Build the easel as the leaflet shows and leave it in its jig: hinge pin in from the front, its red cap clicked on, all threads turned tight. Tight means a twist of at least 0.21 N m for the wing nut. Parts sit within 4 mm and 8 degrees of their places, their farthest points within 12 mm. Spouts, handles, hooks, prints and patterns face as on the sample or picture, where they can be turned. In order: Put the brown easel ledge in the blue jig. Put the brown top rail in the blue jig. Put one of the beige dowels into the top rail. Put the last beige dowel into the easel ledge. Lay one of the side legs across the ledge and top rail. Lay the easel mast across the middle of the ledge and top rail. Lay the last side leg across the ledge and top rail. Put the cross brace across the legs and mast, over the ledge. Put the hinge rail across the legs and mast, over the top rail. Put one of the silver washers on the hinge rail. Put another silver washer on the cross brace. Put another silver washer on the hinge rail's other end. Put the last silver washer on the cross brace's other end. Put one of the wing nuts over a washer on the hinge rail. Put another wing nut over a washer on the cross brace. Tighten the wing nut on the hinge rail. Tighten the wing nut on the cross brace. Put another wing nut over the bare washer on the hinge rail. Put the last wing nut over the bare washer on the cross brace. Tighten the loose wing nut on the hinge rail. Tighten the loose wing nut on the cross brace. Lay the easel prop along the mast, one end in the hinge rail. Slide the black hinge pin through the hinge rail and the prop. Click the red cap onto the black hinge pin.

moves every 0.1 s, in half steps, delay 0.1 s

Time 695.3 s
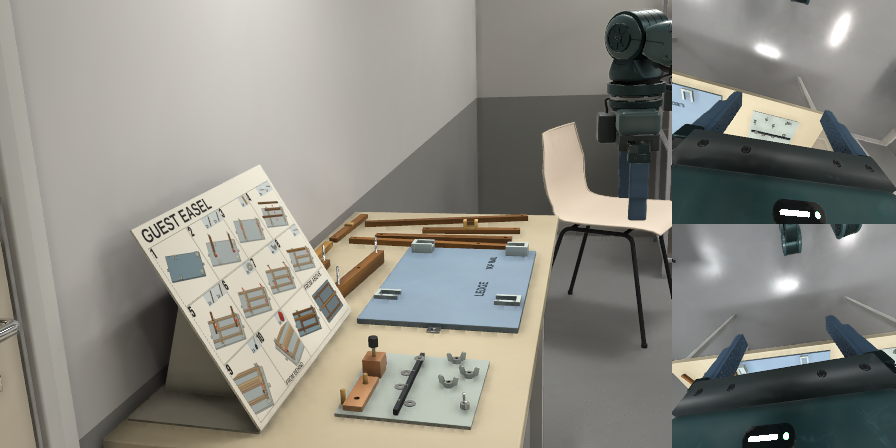C514 R647568583500600500477499403110e705527629 L593565504500600501477501403110e633523442

hold
B502499500
B505496500
B511492499
B517487498
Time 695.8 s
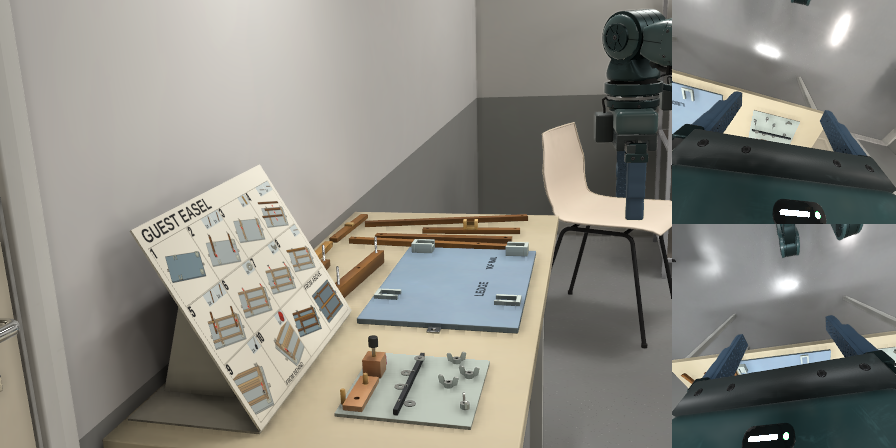C514 R645568585500600500476500403110e703527631 L592565506499600501477501403110e631523444

B523483498
B528479498
B532476498
B536473497
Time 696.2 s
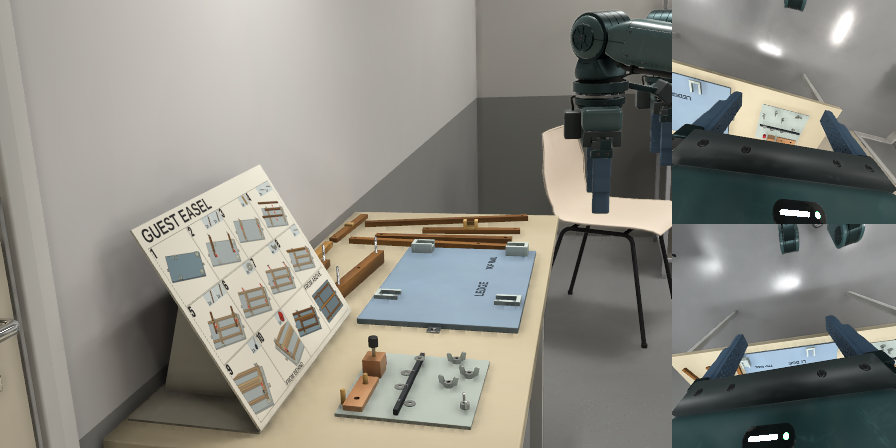C514 R637568596500600500476500403110e695527642 L582565518500600501476501403110e622523456

B540471497
B544468497
B546465496
B549463496
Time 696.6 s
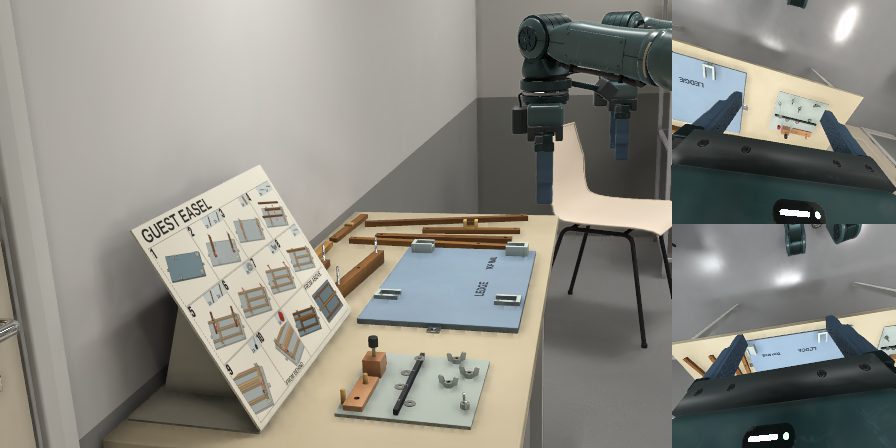C514 R623568615500600500475500403110e681527660 L568565537500600501475501403110e607523474

B551462496
B552462496
B552461496
B552461496
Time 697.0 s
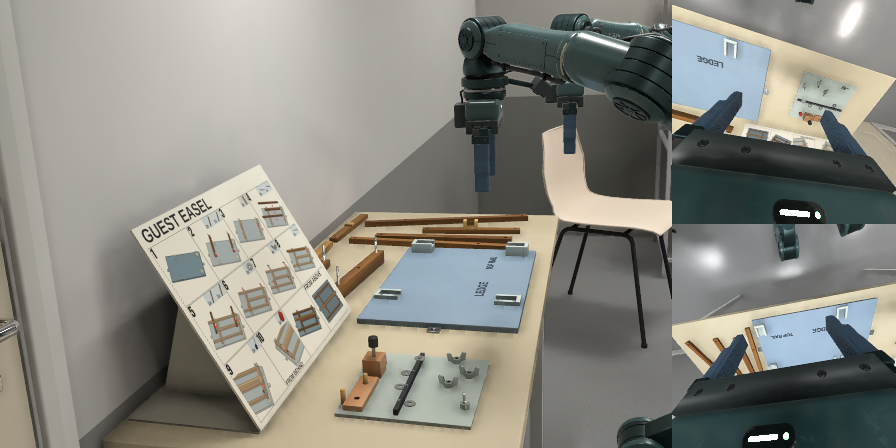C514 R606568637500600500474500404110e666527682 L551565560500600501474501403110e589523497

B551462496
B550463496
B548464496
B546466496
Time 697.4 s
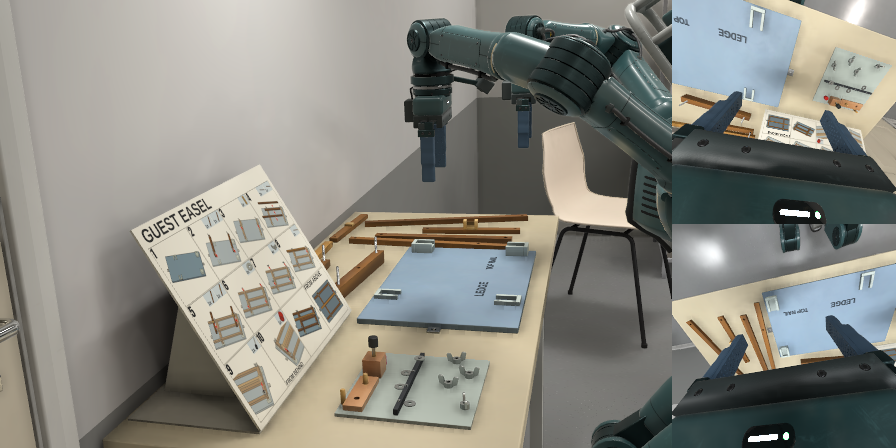C514 R591568659500600500473499404110e650527703 L534565583500600501473501404110e571523519

B543468497
B539471497
B535474497
B530477497
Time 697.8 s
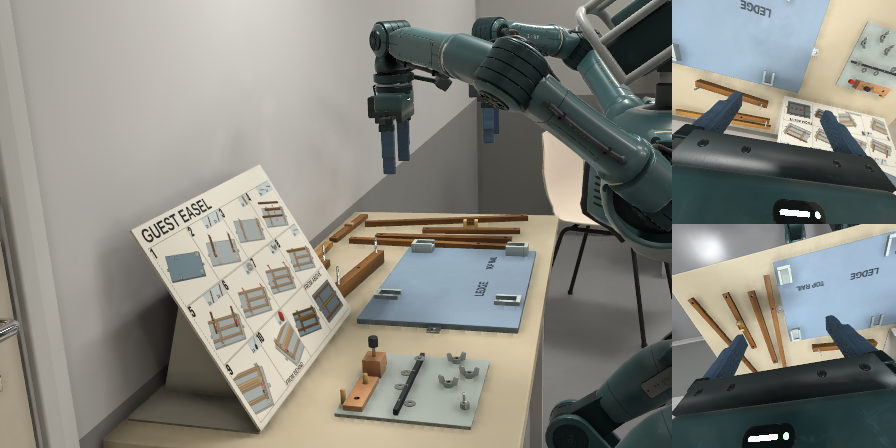C514 R579568677500600499472499404110e639527720 L521565601500600501472501404110e558523537

B526481498
B521485499
B515489499
B509493499
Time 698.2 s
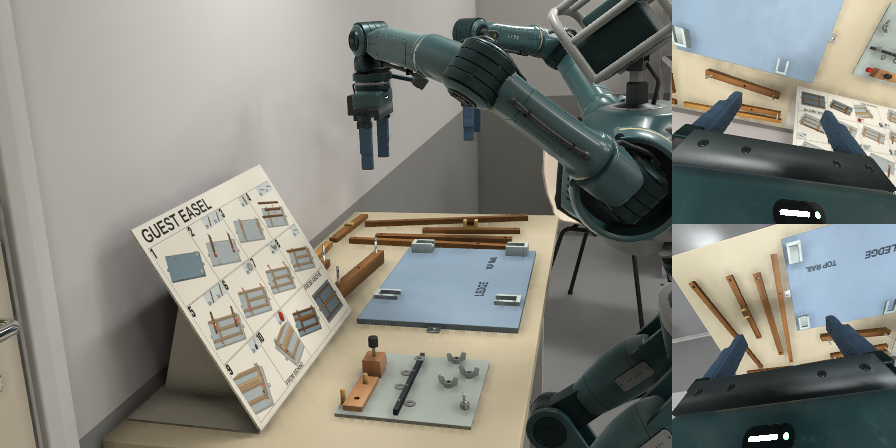C514 R572568687500600499471499404110e632527730 L514566611500600501471501404110e551523547

B504497499
hold
hold
hold
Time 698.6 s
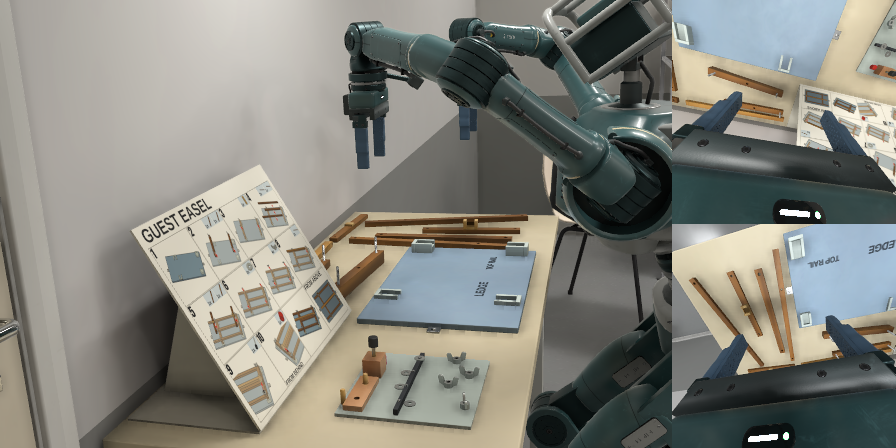C514 R571568688500600500471499404110e632527731 L513565612500600501471501404110e550523548

hold
L499510508500492500460
L498522521500480500460
L499540540500462500460
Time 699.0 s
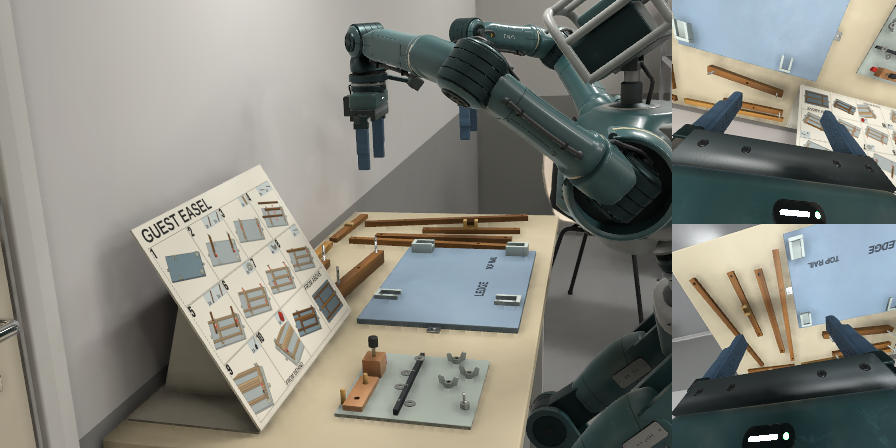C514 R571568688500600500471500404110e632527731 L513569615500600501481501402096e549523550

L498556558500448500460
L496570568500436500460
L496574574500430500460e493512571
L495576576500428500466
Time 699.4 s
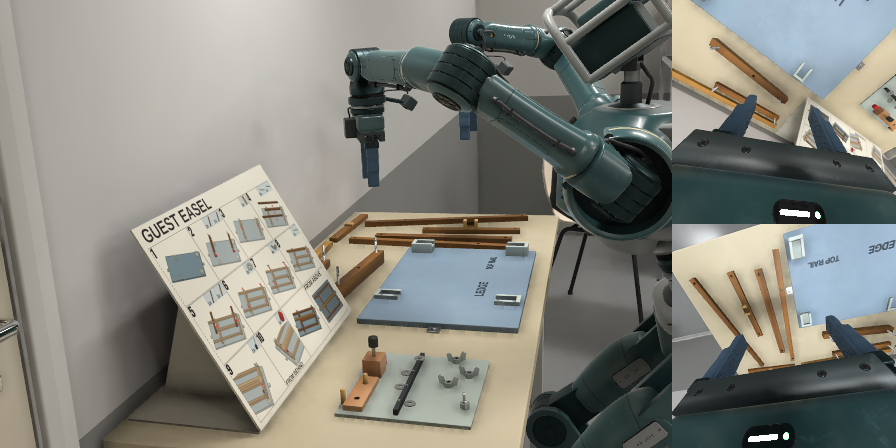C514 R571568688500600500471500404110e632527731 L512583630500600500529500404060e547526562

L497576576499428502500
L497578576499426502500
L497578576500426500500
L497578576502428501500
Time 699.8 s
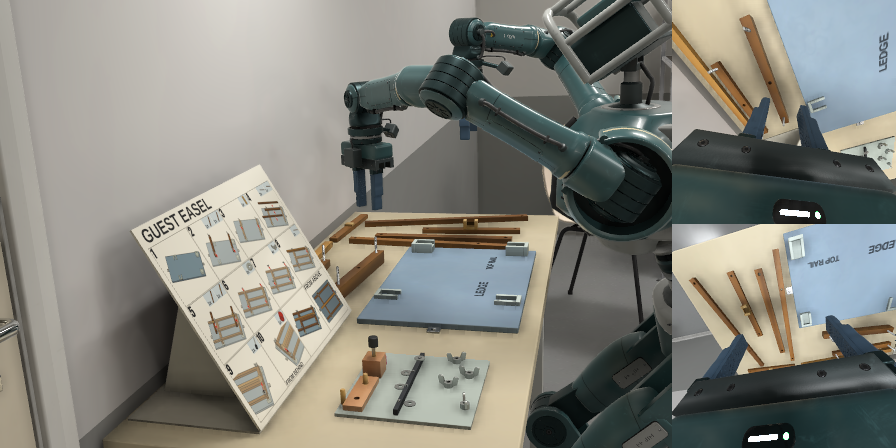C514 R571568688500600500471500404110e632527731 L511600647500600499574499433039e546533580

L496578572502432501500
L498580553502450501500
L498580532500470500500e488560530
L497562512500486500500e484548507
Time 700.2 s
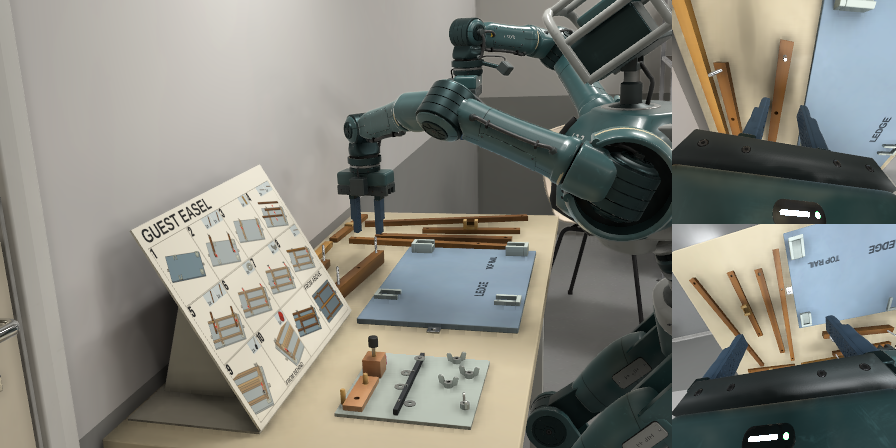C514 R571568688500600500471500404110e632527731 L511615656500600500591499459039e545545592

L498540504e490528498
L500516500e495510496
hold
hold
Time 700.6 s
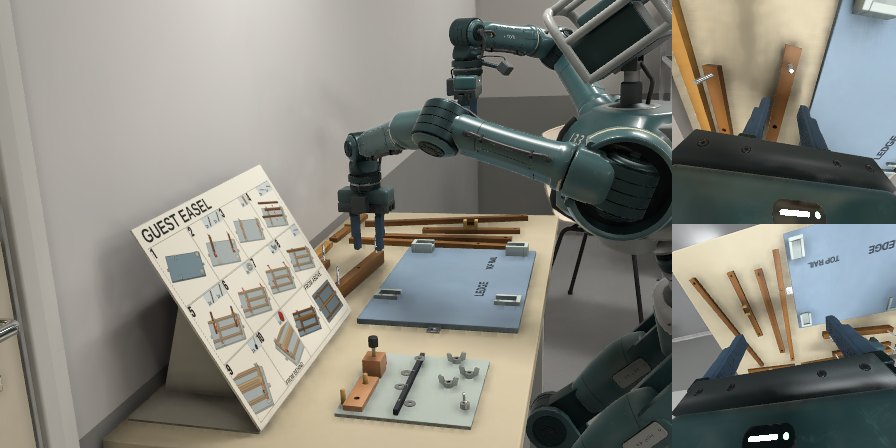C514 R571568688500600500471500404110e632527731 L511620657500600500592500461039e543549592

L500500500
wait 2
L499508502
L498518504501500503500
L498532506
L496538505
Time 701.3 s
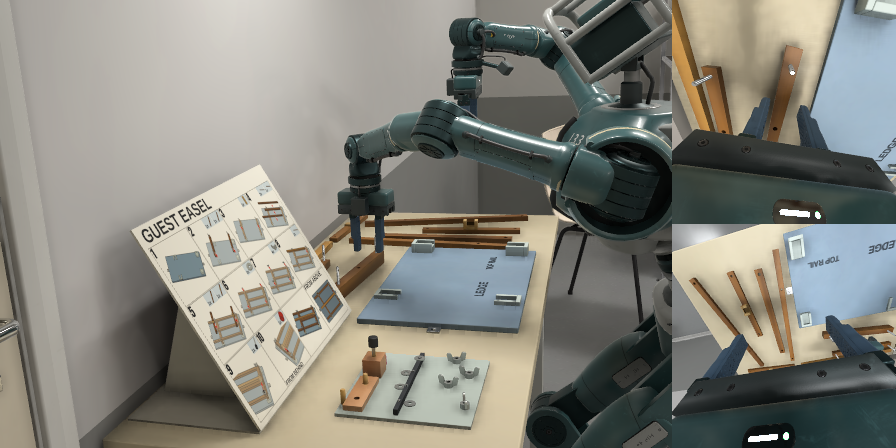C514 R571568688500600500471499404110e632527731 L510623657499600500592501461039e543551592

L497534503
L499524502
L500512500
L500504500
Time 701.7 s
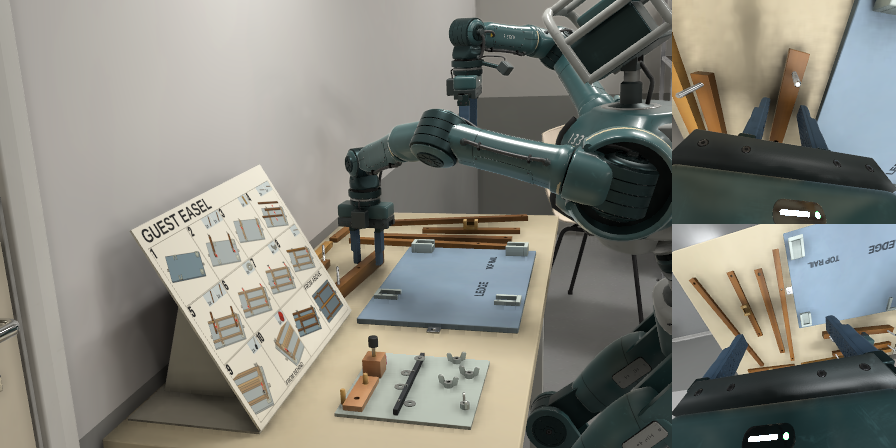C514 R571568688500600500471499404110e632527731 L510629658499600500592501461039e543554593

hold
L500500500500500500461
hold
hold
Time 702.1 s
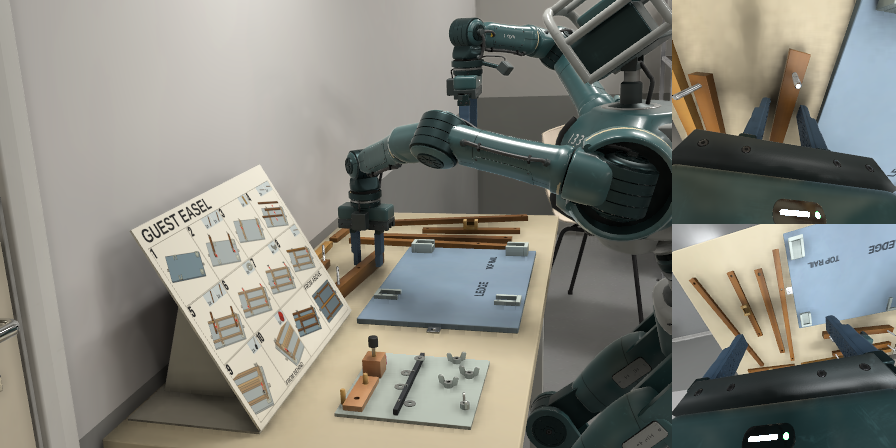C514 R571568688500600500471499404110e632527731 L510630658499600500592501461030e543554593

hold
hold
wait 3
L500486500
L501472498
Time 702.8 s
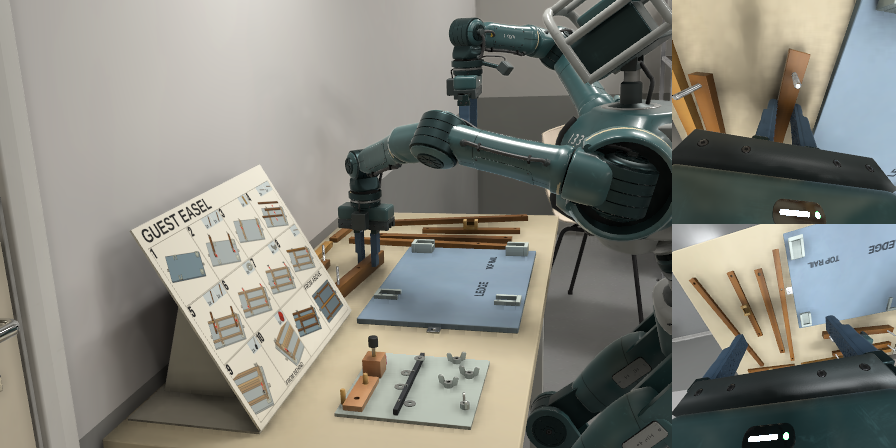C514 R571568688500600500471499404110e632527731 L510629658499600500592501461020e543554593

L510454487500508500500
L521446474500518500500
L532458459500528500500
L540480449498536499500
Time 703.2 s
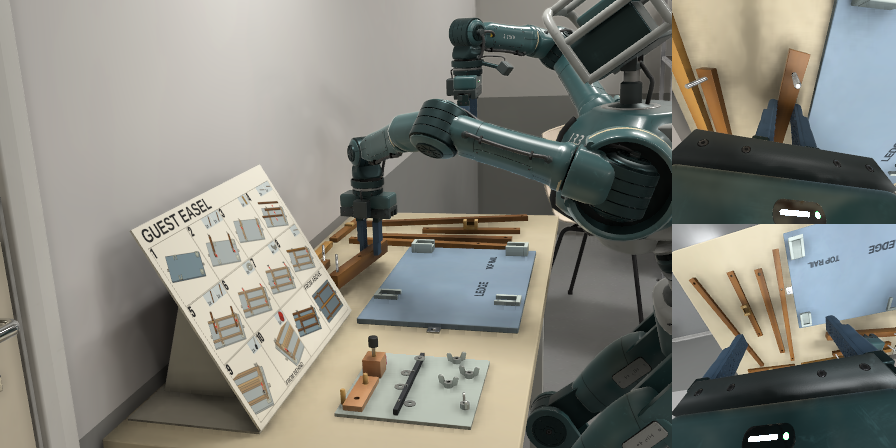C514 R571568688500600499471499404110e632527731 L513620654499600501588501453020e542545586

L542492444498538499500
L542492444500538500500e496466440
L544492445499538497500e500470442
L544492445499538497500
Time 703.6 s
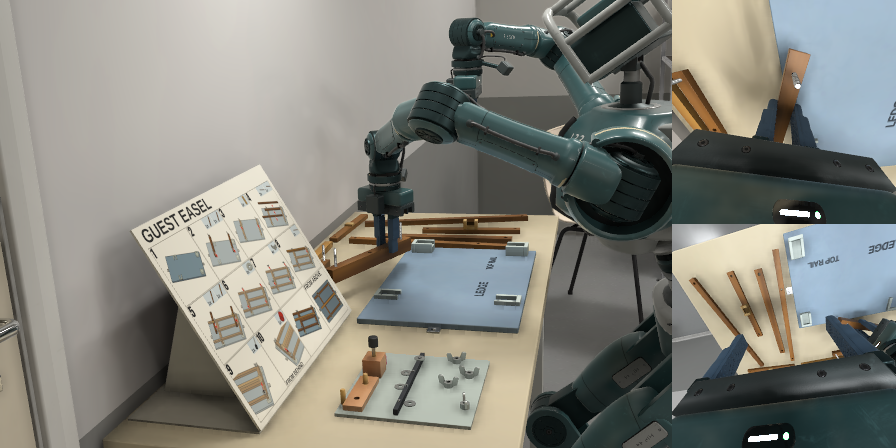C514 R571568688500600499471499404110e632527731 L524618641499600501568501427020e541538572

L544492445498538499500
L542490444500540500500
L542492444498540499500
L542492444498538499500
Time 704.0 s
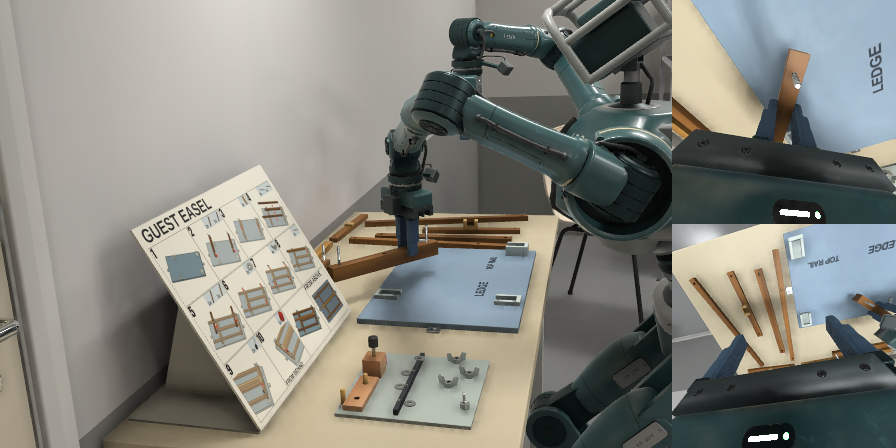C514 R571568688500600499471499404110e632527731 L533616629500600501544501410020e541534560

L544492445498538499500e509486447
L543492446500538500500e510486448
L544492445498538499500e511490446
L542492444498538499500e511496446
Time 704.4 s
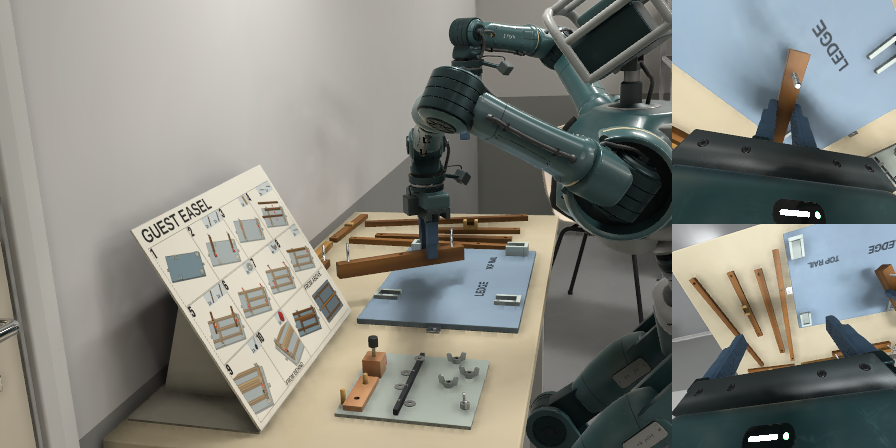C514 R571568688500600500471499404110e632527731 L543615617500600501517501401020e543532548

L542492446498538499500e512498444
L544490445500538500500e516498446
L544492445500538500500e518500445
L542496446498538499500
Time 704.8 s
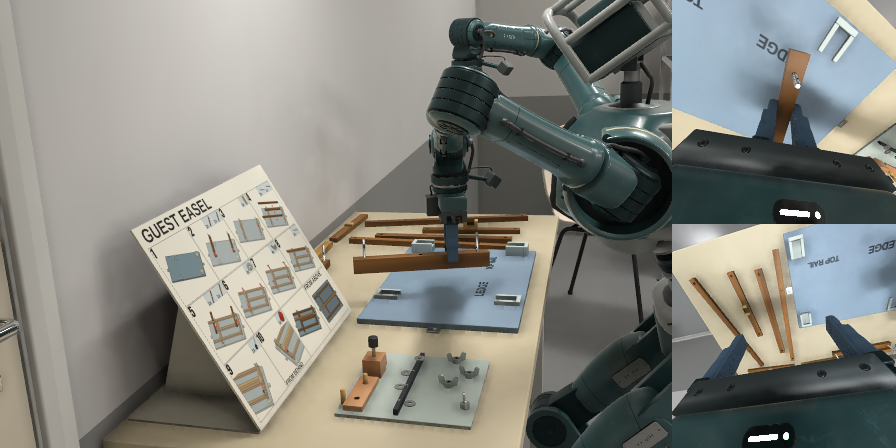C514 R571568688500600499471499404110e632527731 L551613607500600501492501400020e547532536

L536516454498532499500
L527536466500524500500
L514538482500512500500
L505528493
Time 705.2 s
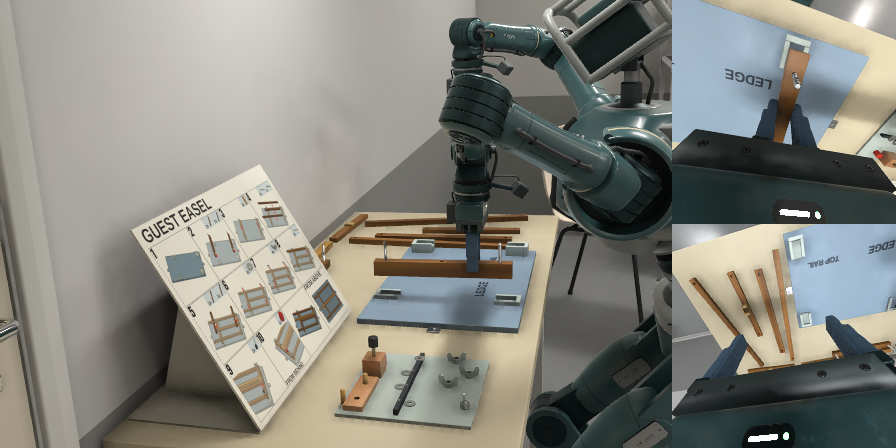C514 R571568688500600499471499404110e632527731 L558619598500600500470500405020e547536530

L500516500
L500510500
hold
L500502500
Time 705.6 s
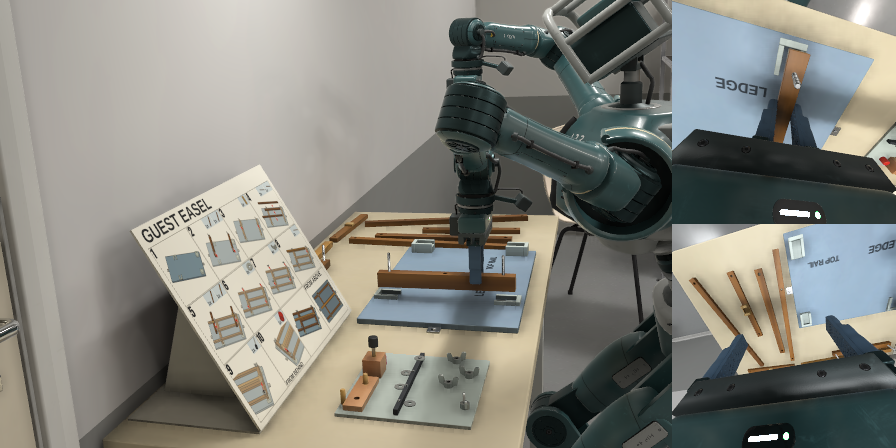C514 R571568688500600500471499404110e632527731 L558621598500600500471500404020e546537531

hold
hold
hold
L500506504
L502514505502500501500
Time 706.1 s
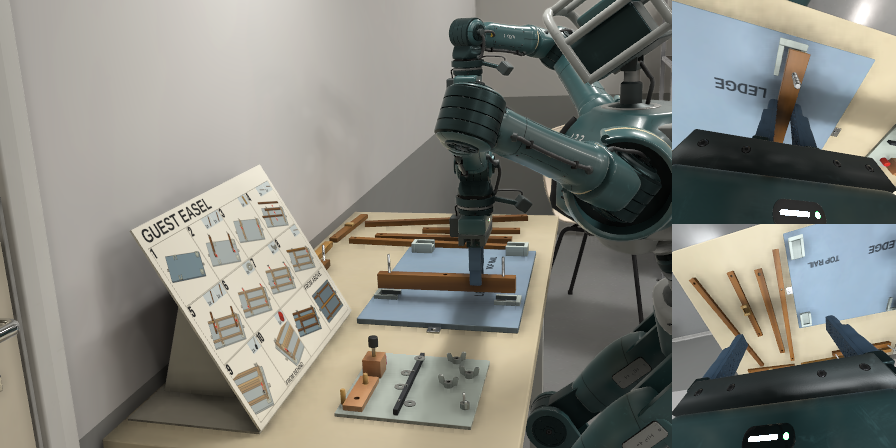C514 R571568688500600500471499404110e632527731 L558622598500600500471500404020e546537531

L502516505
L503514503502500501500
L501512503
L500508500e500498506
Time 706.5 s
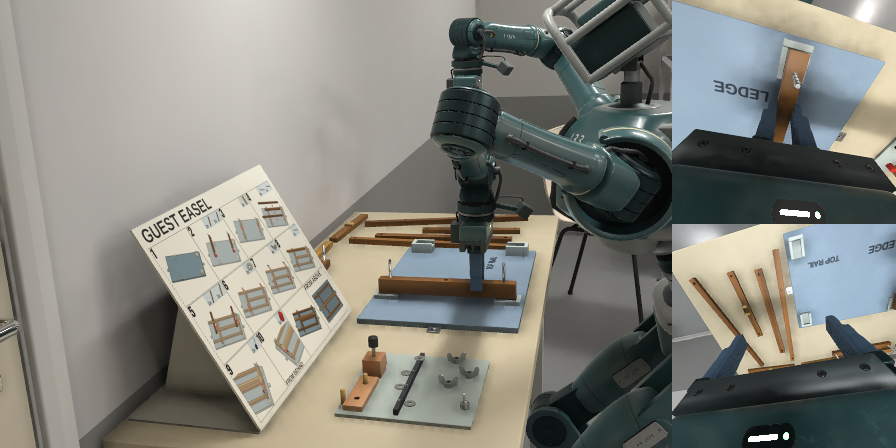C514 R571568688500600500471499404110e632527731 L559625599500600501470501404020e544538533

L500506500
L500506500
hold
hold
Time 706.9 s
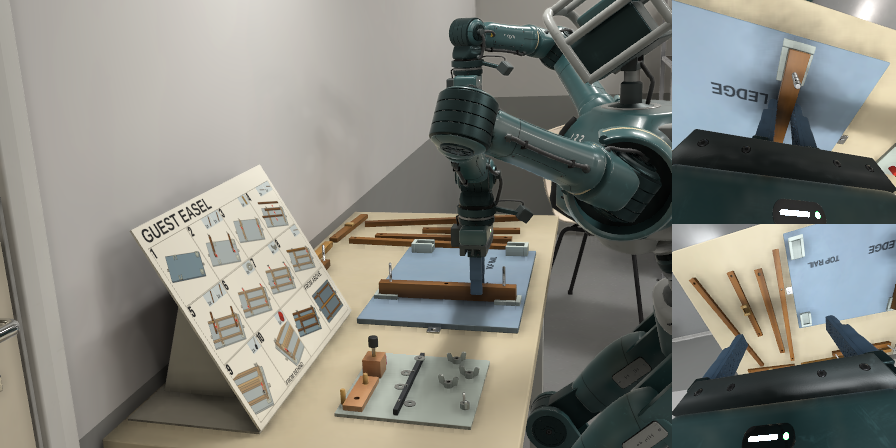C514 R571568688500600500471499404110e632527731 L559626599500600501470501404020e544538533

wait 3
L499504502
L499508502500502500500
hold
hold
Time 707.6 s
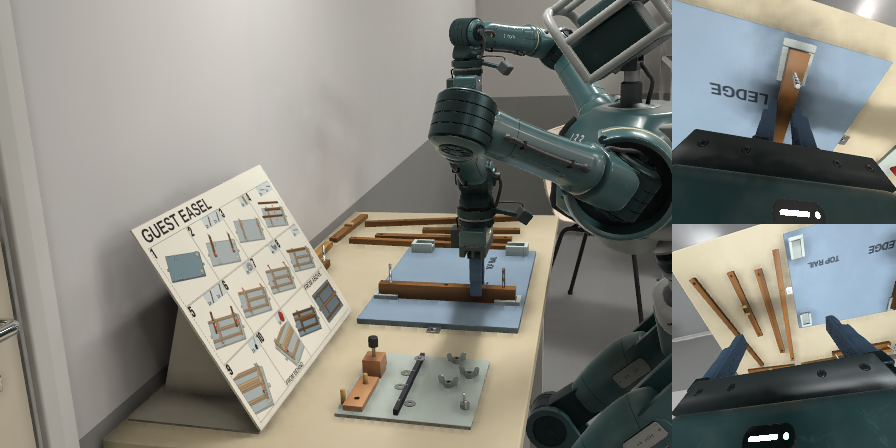C514 R571568688500600500471499404110e632527731 L558627599500600501470501405020e544539534

L500504500500502500510
hold
hold
hold
hold
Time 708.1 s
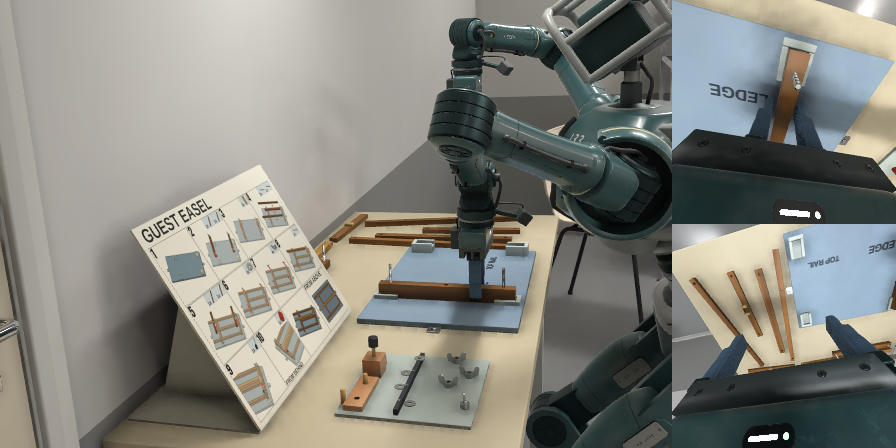C514 R571568688500600500471499404110e632527731 L558628599500600501469501405030e543539534

hold
R495498513500502500500 L500488500
R491496529500506500500 L499472502500498500500
R483494553500514500500 L490452509500492500500
R475490576500520500500 L476442521503484499503
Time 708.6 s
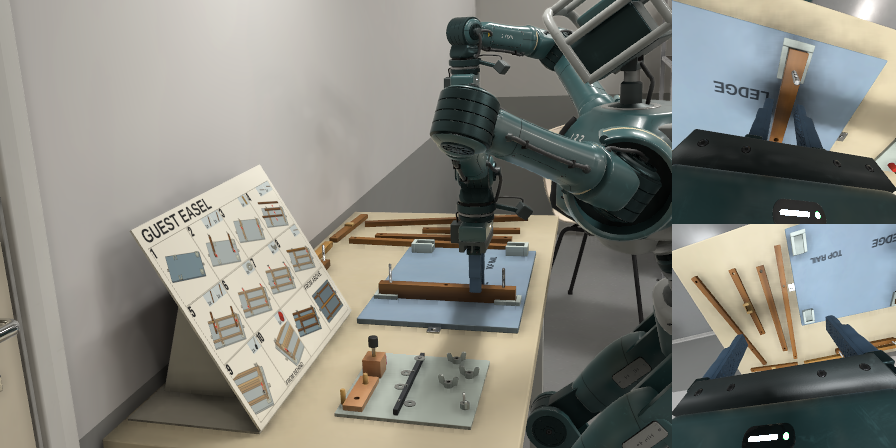C514 R568567696499600499464499407110e632529732 L557620600500600501473501404030e545537532

R468488593500522500500e501510507 L450458542507468499500e504484510
R465488600501524498500e497506503 L429480564509452499500e492492536
R465488602503524499500e489504500 L418494573509446499500e484498550
R465488602502524501500e483504500 L416496574511444500500e483502552
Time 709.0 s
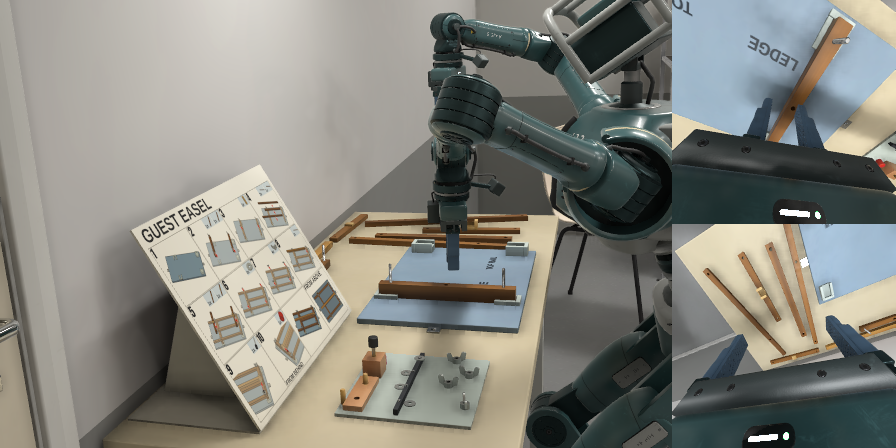C514 R561564717500600499449499414110e631531733 L542616614499600507507507401033e544535538

R465486602502524501500e476500495 L414496573510442502500e484504554
R465488602502524501500e469498492 L414498573509444504500e485504559
R468504589503522499500 L414498573511444505500e488504562
R475520567503516499500 L412496572510444506500
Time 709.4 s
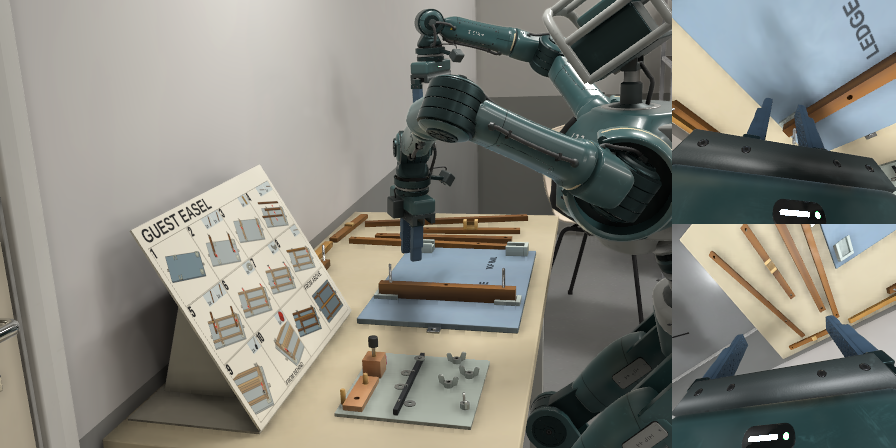C514 R555562735500600499436500423110e626531732 L526615627494599512542514410033e541536551

R485530537502508501500 L412496572510444506500
R495530513 L413496570508444507500
R499518502 L414496568507444509500
L414496568507444509500
